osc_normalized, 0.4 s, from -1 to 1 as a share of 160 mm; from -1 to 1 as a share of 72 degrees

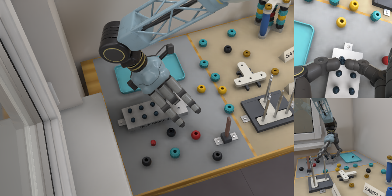R 651 313 822, -6 -50 -87, -96 -21 19, 8, tips 0 -18 158, 30 107 171, 0 13 160, -30 105 171. Base. Camera -47 462 1715, 62 -6 -78, -19 -98 -8

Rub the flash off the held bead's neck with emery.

[-0.047, -0.029, 0.053, -0.033, -0.008, -0.066, 1.00, 0.000, 0.025, -0.012, 0.000, 0.000, 0.000, 0.000, -0.040, -0.017, 0.000, -0.009, 0.005, 0.000, 0.000, 0.000]
